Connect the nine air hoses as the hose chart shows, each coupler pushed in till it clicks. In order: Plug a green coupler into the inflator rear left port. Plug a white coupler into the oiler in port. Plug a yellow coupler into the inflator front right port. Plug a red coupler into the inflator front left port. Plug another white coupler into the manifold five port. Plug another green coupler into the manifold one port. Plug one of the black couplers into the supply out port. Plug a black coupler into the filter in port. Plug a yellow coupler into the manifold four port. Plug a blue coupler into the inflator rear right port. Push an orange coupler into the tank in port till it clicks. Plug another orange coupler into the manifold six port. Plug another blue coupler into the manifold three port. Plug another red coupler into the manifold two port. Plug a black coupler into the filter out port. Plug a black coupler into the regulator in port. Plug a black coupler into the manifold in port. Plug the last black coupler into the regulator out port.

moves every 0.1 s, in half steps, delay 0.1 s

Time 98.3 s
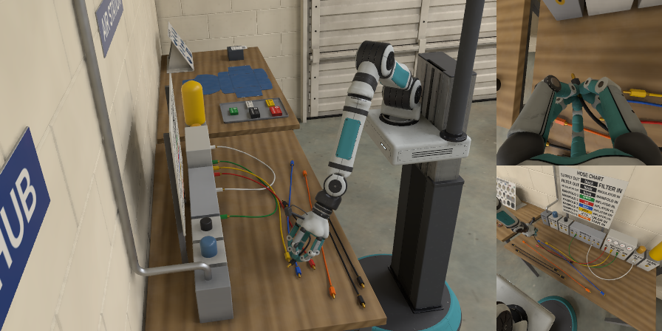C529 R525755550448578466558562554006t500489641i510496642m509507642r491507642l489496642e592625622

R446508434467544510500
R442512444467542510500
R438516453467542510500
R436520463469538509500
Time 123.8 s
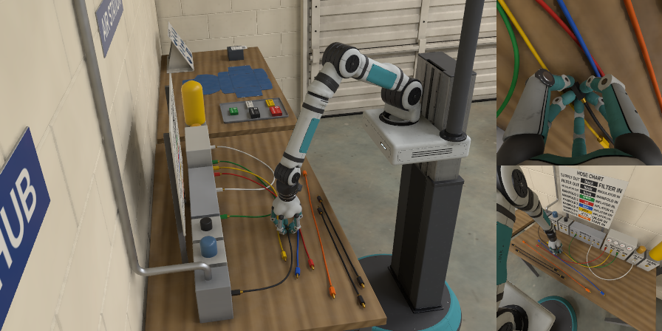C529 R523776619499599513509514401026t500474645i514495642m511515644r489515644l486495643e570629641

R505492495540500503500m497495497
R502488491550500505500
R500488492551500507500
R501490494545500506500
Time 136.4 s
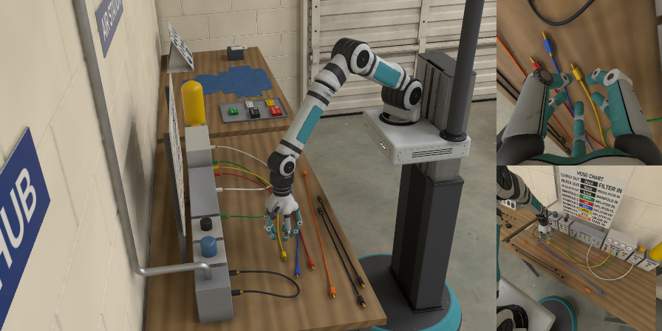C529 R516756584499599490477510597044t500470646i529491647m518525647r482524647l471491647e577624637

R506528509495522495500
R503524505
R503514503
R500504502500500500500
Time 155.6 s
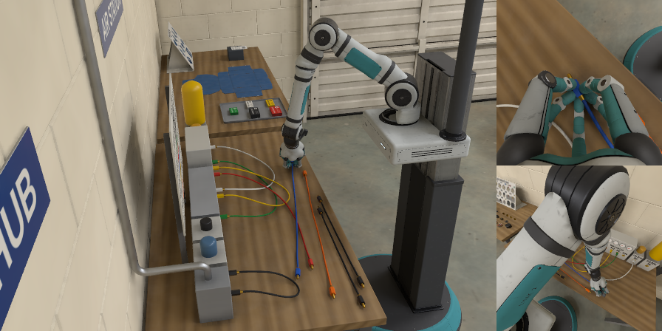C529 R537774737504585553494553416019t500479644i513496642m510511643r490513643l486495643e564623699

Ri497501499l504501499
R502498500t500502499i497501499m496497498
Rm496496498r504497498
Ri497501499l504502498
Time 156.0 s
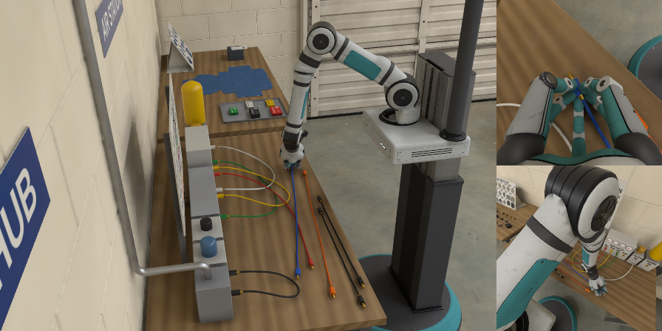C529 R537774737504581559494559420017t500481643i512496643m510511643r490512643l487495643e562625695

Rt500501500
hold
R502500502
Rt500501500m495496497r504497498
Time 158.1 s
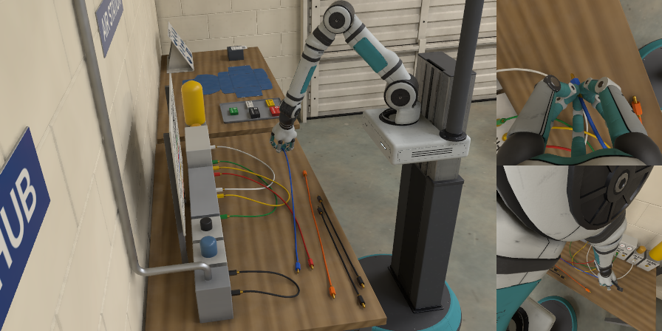C529 R525757739486592538523540411006t500489640i511495643m509507642r491508642l489495643e578609702

R434496517491448516500
R438498514495448515500
R440500514500448516500
R440498514503450520500
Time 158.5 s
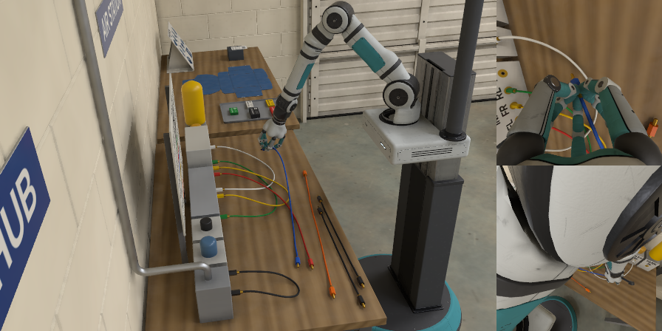C529 R508757742464591520555538426006t500489640i511495643m509506642r491508642l489495643e578612708

R440498514505450523500
R438500514510450524500
R441504511512452526500
R442508507515454527500
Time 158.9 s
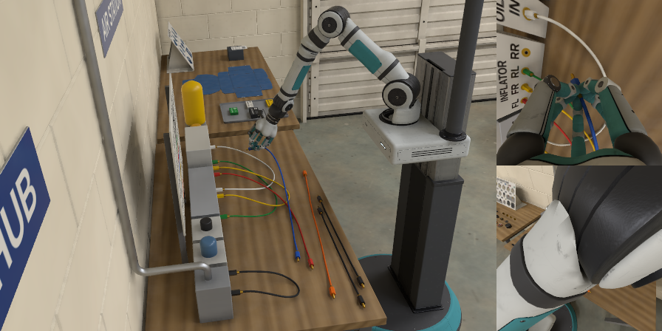C529 R494757745446584506572550452006t500489640i511495643m509506642r491507642l489495643e575617715

R444510505519456528500
R445514502521458528500
R447516500523460530500
R448520498521466528500
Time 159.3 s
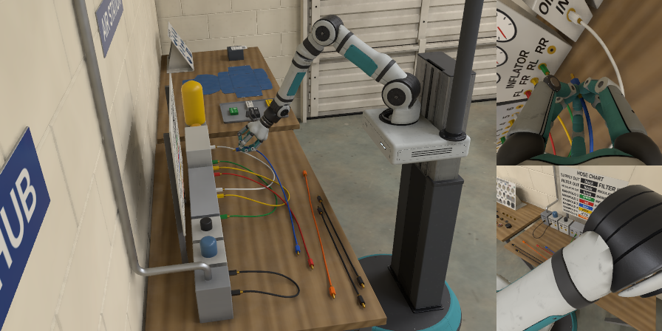C529 R481758746430571496571569484006t500489640i511495643m509506642r491507642l489495643e571627721

R450522495518474525500
R454520494512486516500
R459518493
R472514494
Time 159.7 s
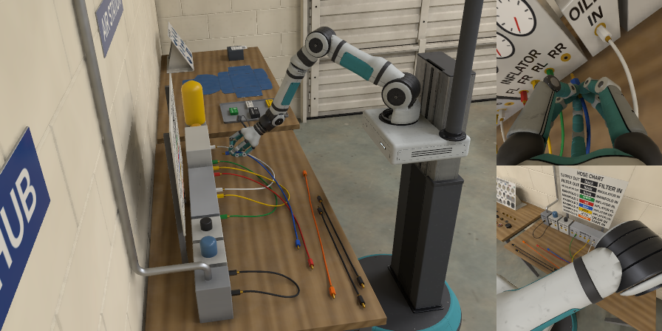C529 R469763746420560490559580507006t500489640i510495643m509506642r491507642l489495643e565638724

R485508495500498500500
R493502497
hold
hold
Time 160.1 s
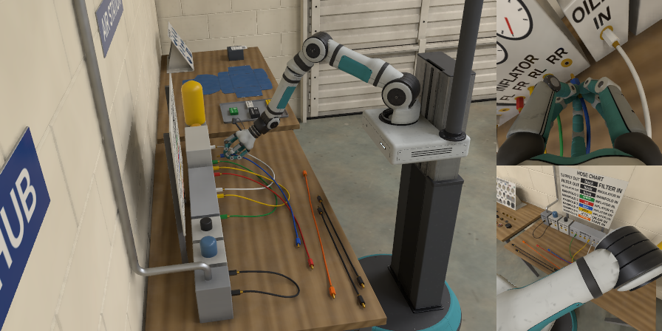C529 R465765745420559489559580508006t500489640i510495643m509506642r491507642l489495643e563642724

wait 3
R502496498
hold
hold
R494496499497504505500
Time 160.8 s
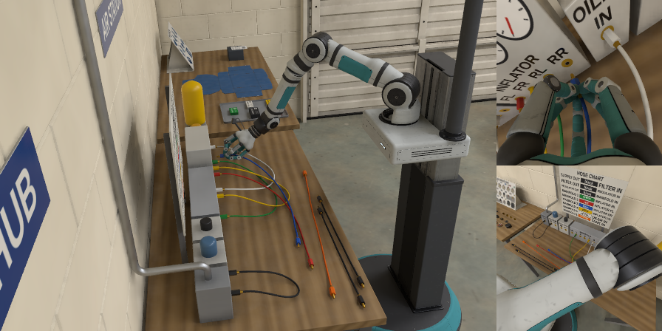C529 R465765745420559489559580507006t500489640i510495643m509506642r491507642l489495643e563642724

R487492499494506508500
R483492498492504510500
R484492500492504510500
R485496497
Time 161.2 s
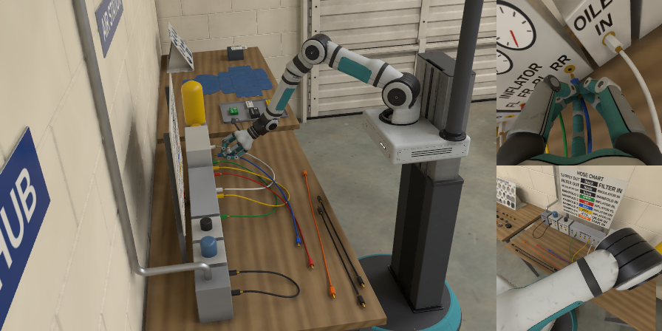C529 R461764745417554489555584502006t500489640i510495643m509506642r491507642l489495643e562644724

R487500497497502503500
R493502495
R497502495
R497500495
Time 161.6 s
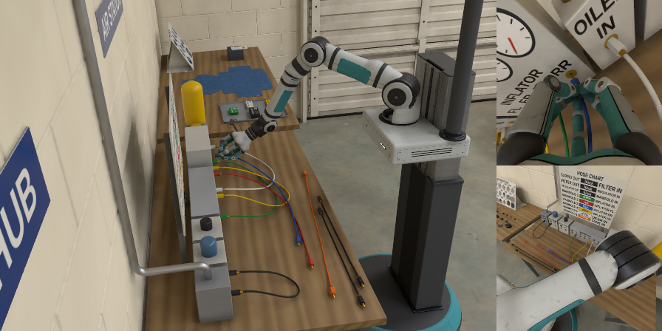C529 R459764744416553489553585499006t500489640i510495643m509506642r491507642l489495643e561646723

R497502497
R497500497
R495498497
R491496498
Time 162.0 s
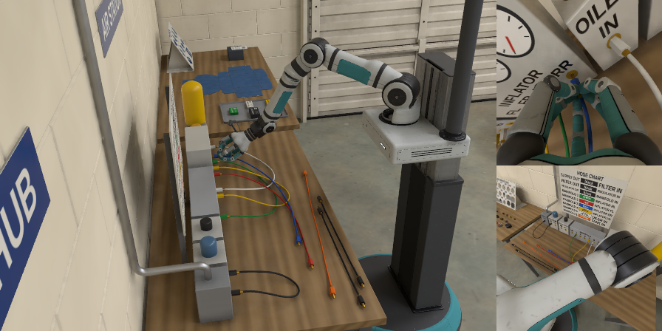C529 R458765743416553489553585499006t500489640i511495643m509506642r491507642l489495643e560647723

R491496498
R494496499
hold
hold
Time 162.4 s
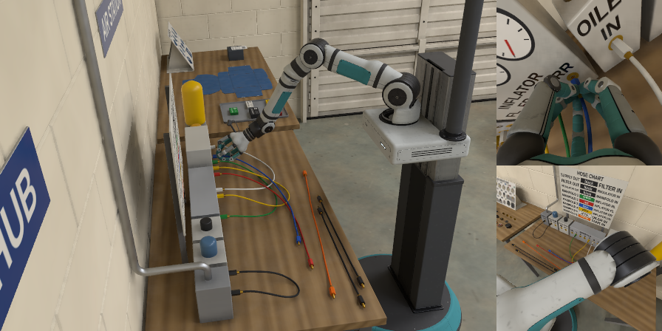C529 R456765743416553489553585499006t500490640i511496643m509506642r491507642l489495643e560648723

hold
R491496498
R485498497
R483496496
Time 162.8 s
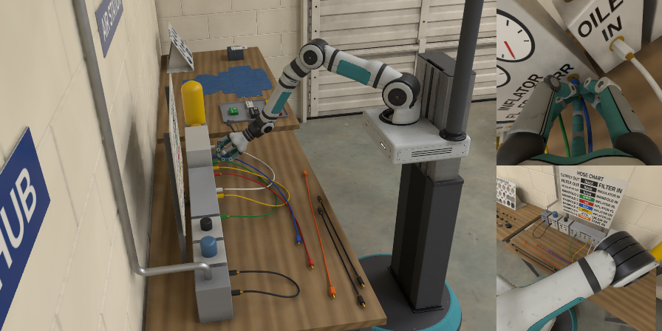C529 R456765743416553489553585499006t500490640i511496643m509507642r491508642l489495643e560648722

R479496497
R474494496
R474494496
R477494497
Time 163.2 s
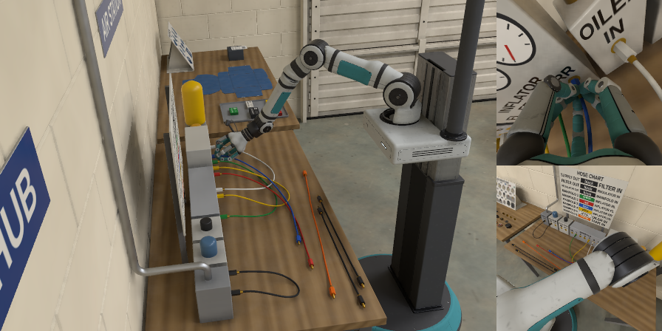C529 R454765743416553489554584499006t500490640i511496643m509507642r491508642l489496643e559649722

hold
R479494497
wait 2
R491496498t500512492i473509477m480478477r518479478l528510476
R502496500t500500499i489504491m490492491r509492492l512505490
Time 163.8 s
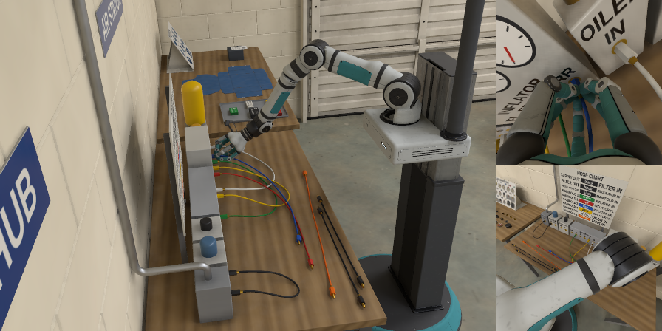C529 R454765743416554489554584499006t500490640i511496643m509507643r491508642l489496643e559649722

R506496501t500486505i510498502m504510502r496510502l491498501
R513494501t500481506i518495504m509517504r491517504l482496503
R525482502t500482506i520495505m509519505r490518505l480495504
R540466505t500491503i513496503r493512503l487496503
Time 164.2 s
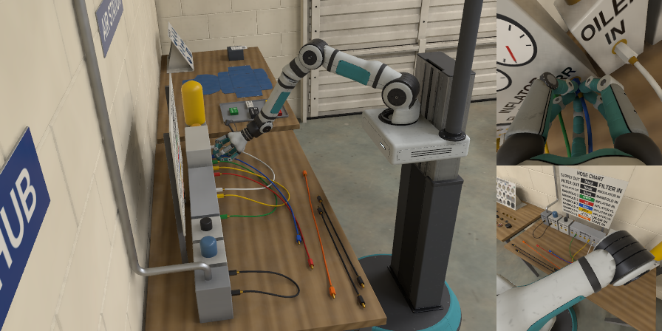C529 R454764743416553489553585499015t500483642i514495643m511510643r490511642l487495643e560648722

R553448506497506497500i505499501m502505501r497504501l495498501
R561438505492516492500
R567432499486528485500i499500500m499499500r500499500l501500500
R574438491481536480500
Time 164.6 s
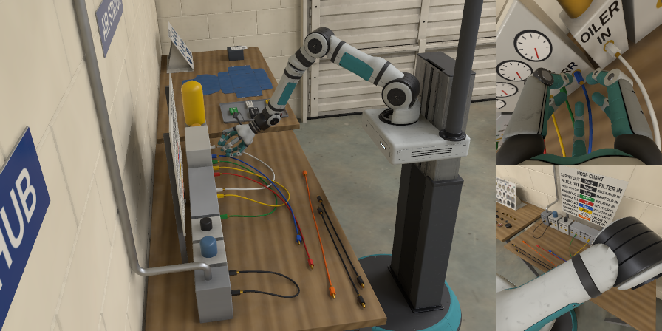C529 R465755745417555492555583494046t500470647i529491647m518525647r482525647l471490647e566635722

R582456481478540476500r501499500
R588476474478542474500
R589492467478540474500
R590500465476540475500
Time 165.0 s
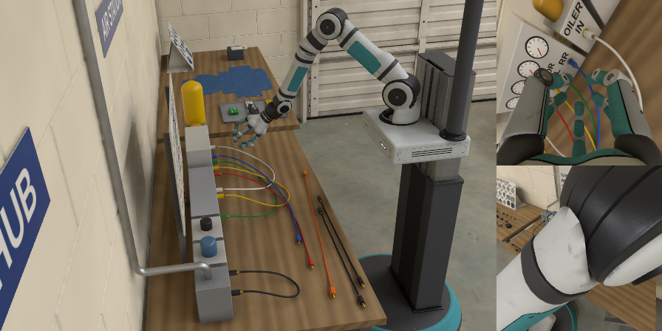C529 R482746742426567506561571465044t500470647i529491647m517524647r482524646l471491647e575617714

R590506463475540473500
R590506463475540473500
R590506463478540474500
R592506462478542474500
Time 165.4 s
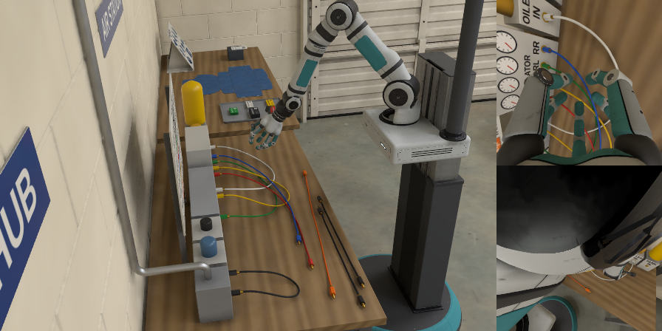C529 R502747735442581512558551437044t500470647i529491647m517524647r483524646l472491647e582607706

R592508462478544474500
R590508463482544473500
R592508462484544473500
R594508462486544475500
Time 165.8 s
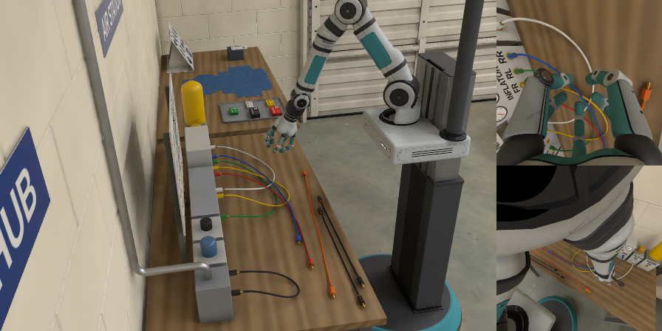C529 R521749727462591514542530414044t500470647i529491647m517524647r483524646l472491647e589601701

R592514462490544474500
R588520463491544471500
R573528471494538473500
R555536479494530475500
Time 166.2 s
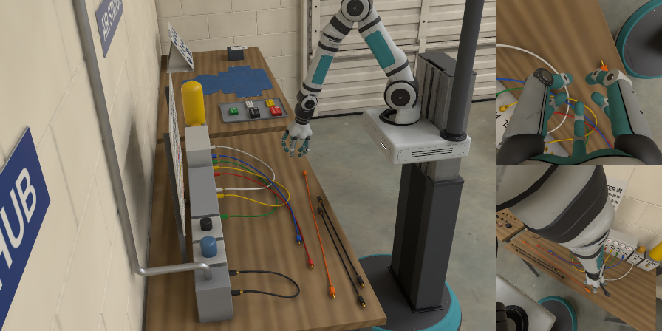C529 R539751720481597515519518404044t500470647i529491647m517524647r483524646l472491647e592598696

R532540488496520482500
R515538494498510492500
R506528499
R504516499500500498500
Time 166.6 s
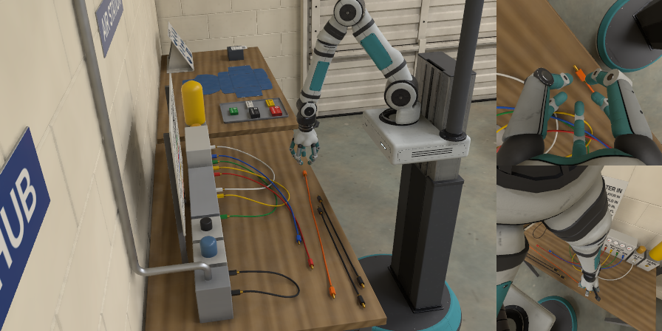C529 R549759716499599513502513401044t500470647i529491647m517524647r483524646l472491647e585603697

hold
R502500500
hold
hold
hold
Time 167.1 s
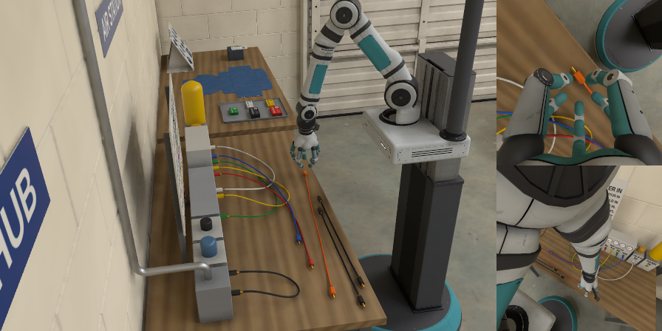C529 R549762716500599513502513401044t500470647i529491647m517524647r483524646l472491647e583604698

hold
R500500502
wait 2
R502498502
hold
R502502502
R502516500
R502534498
R501542496
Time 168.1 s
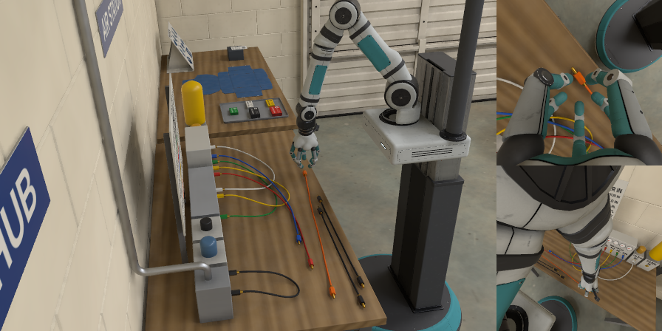C529 R549764716500599513502513401044t500470647i529491647m517524647r483524646l472491647e581606698

R501542496
R502538498500498502500
R502534500
R502522500
